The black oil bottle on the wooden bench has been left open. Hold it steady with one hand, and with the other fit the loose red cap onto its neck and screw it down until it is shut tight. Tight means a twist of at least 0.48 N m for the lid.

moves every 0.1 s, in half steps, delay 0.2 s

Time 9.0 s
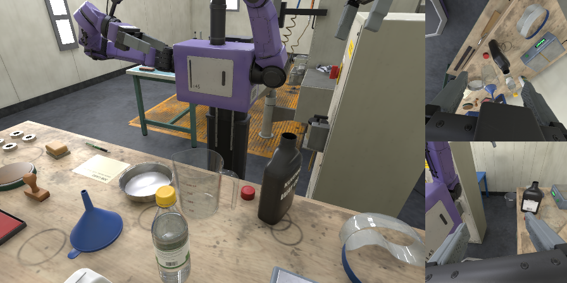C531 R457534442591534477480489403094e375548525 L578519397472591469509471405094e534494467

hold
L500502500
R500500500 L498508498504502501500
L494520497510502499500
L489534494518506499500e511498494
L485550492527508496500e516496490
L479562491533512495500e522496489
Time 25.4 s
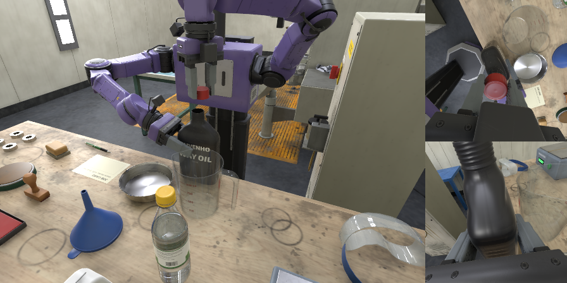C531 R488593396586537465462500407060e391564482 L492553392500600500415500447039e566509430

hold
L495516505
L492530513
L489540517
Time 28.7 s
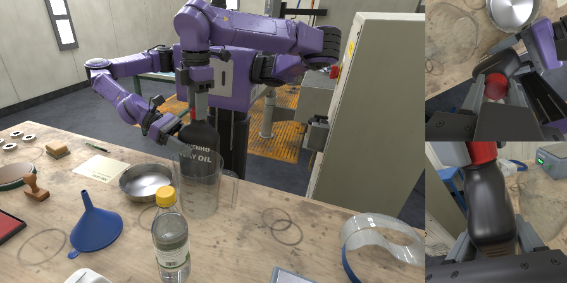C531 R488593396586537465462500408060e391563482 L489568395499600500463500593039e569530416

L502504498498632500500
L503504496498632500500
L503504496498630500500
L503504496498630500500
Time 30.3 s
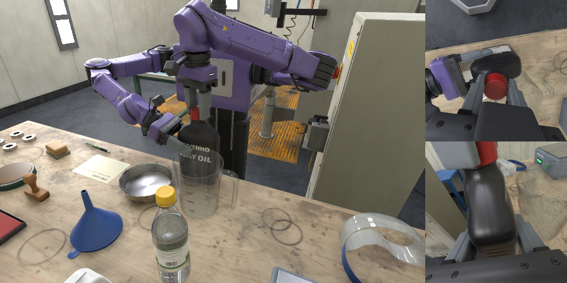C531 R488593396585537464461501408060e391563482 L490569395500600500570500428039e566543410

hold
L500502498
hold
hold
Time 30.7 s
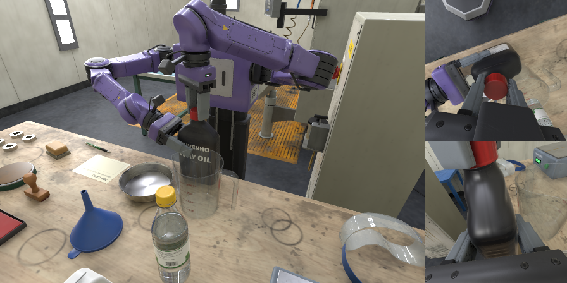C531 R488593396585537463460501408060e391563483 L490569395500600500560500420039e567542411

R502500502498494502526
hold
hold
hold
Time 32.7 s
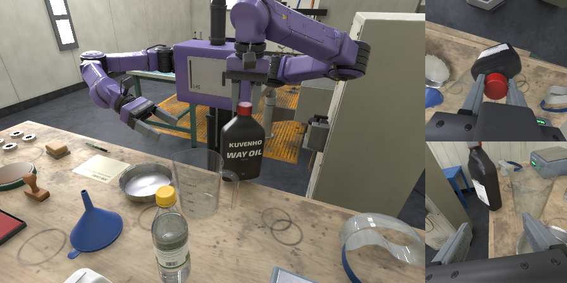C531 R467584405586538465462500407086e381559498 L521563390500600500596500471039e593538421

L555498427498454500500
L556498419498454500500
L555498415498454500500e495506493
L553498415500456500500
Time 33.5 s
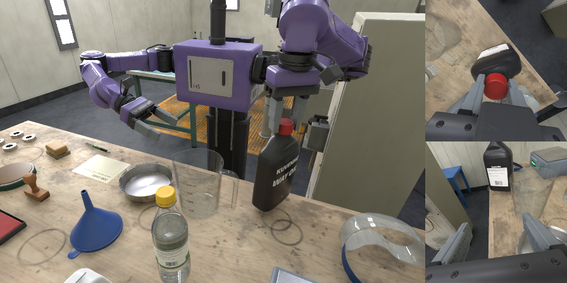C531 R467584405586538465462500407086e381559498 L539563365500600501597500524039e594538421

L502520498
hold
hold
L498498502
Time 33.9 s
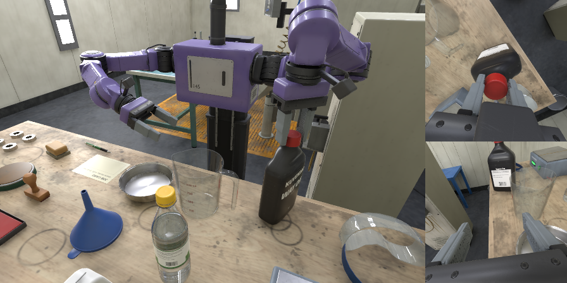C531 R467584405586538465462500407086e381559498 L541568362500600500596500529039e595541421

hold
hold
hold
hold
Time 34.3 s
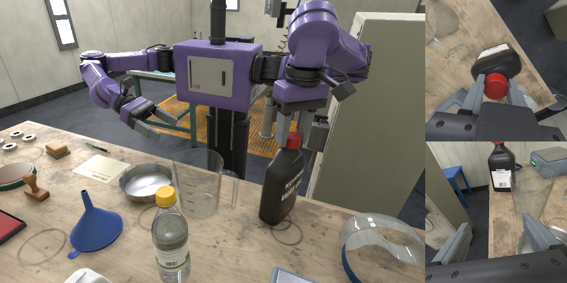C531 R467584405586538465462500407086e381559498 L541569362500600500596500529039e595541421

L500500502500500500532
hold
hold
hold
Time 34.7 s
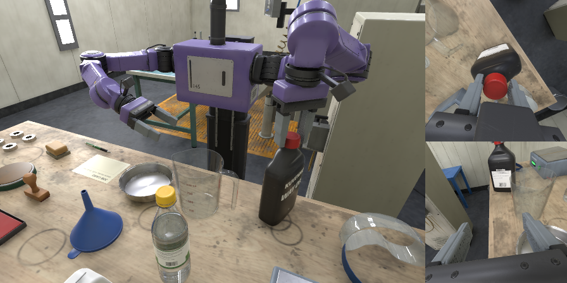C531 R467584405586538465462500407086e381559498 L541568362500600500596500529060e595541421

L500492498
L500478500
L501456504
L502434512496500499500
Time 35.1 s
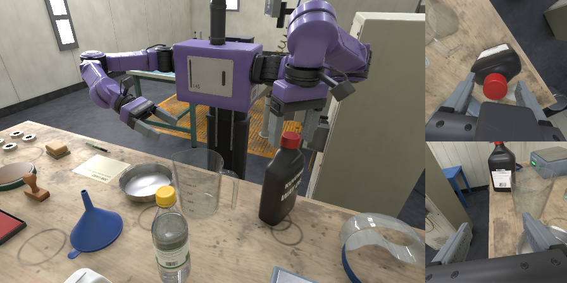C531 R467584405586538465462500407086e381559498 L541568362500600500596500529071e595541421

L504424529490500501500
L507430548481500503500
L508446558479500503500e546500531
L510464554481500503500
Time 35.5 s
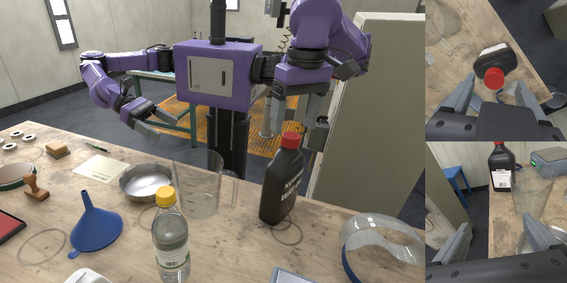C531 R467584405586538465462500407086e381559498 L541559364500600498596501529071e594536422

L507478537488500502500
L503490519
hold
L500498502500500500500
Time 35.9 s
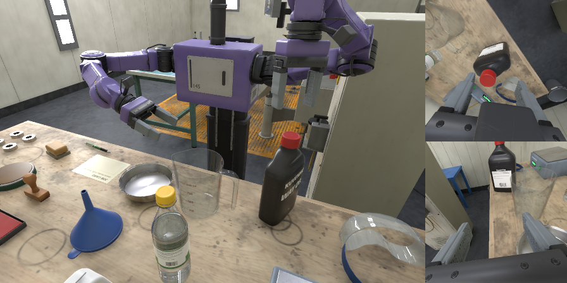C531 R467584405586538465462499407086e381559498 L543552372498599486596506529071e601537427

L500500500
hold
hold
hold
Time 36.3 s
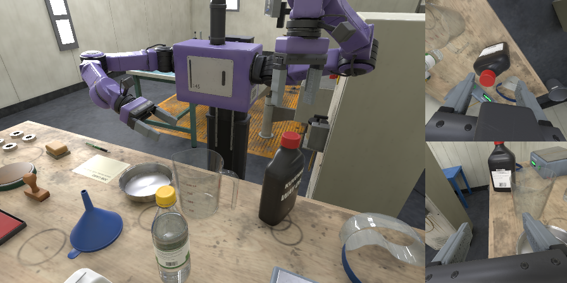C531 R467584405586538465462500407086e381559498 L543551373498599486596506529071e602537427

hold
hold
hold
hold
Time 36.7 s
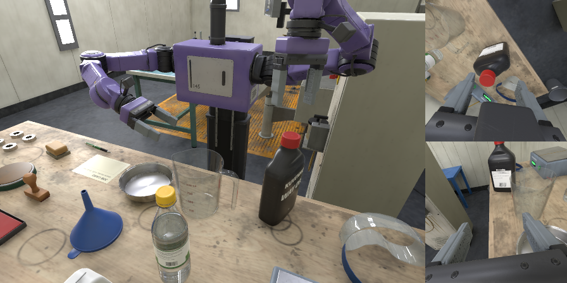C531 R467584405586538465462500407086e381559498 L543551373498599486596506529071e602537427

hold
hold
hold
hold
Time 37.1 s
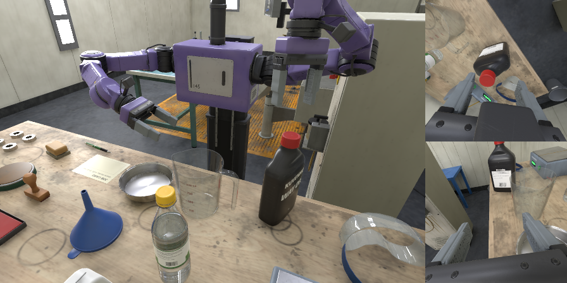C531 R467584405586538465462500407086e381559498 L543551373498599486596506529071e602537427

done
